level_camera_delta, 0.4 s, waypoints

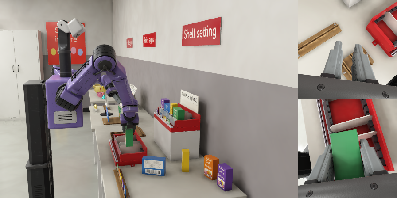R -113 443 1489, -9 77 63, 99 0 14, 44. L -209 379 1998, 60 71 -37, -52 0 -85, 20. Base. Camera 628, 0 18 98, 100 0 0

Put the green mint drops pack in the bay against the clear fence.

R484516514501489500494 L500500500500502500500 B500500499
